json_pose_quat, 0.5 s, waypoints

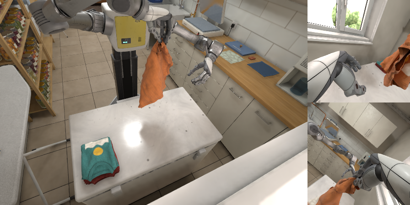R 606 -27 562, 0 34 -94, -12 93 34, 0, tips 17 39 135, 25 54 136, 7 54 137, -11 51 131. L 614 203 306, -15 -75 -65, -97 24 -5, 53, tips 13 -16 134, 25 -85 135, 7 -85 136, -11 -85 131. Base. Camera 1123 -327 829, -58 33 -74, 41 91 9
{"right": {"position": [0.606, -0.027, 0.562], "rotation": [0.011, -0.057, 0.983, 0.173], "gripper": 0.000, "thumb": [0.017, 0.039, 0.135], "index": [0.025, 0.054, 0.136], "middle": [0.007, 0.054, 0.137], "ring": [-0.011, 0.051, 0.131]}, "left": {"position": [0.614, 0.203, 0.306], "rotation": [0.315, 0.552, -0.721, 0.276], "gripper": 0.053, "thumb": [0.013, -0.016, 0.134], "index": [0.025, -0.085, 0.135], "middle": [0.007, -0.085, 0.136], "ring": [-0.011, -0.085, 0.131]}, "base": [0.000, 0.000, 0.000]}

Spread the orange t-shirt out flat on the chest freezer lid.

{"right": {"position": [0.620, -0.043, 0.562], "rotation": [-0.021, -0.163, 0.977, 0.135], "thumb": [0.024, 0.086, 0.108], "index": [0.018, 0.028, 0.121], "middle": [0.005, 0.037, 0.127]}, "left": {"position": [0.618, 0.183, 0.326], "rotation": [0.391, 0.548, -0.661, 0.331]}}
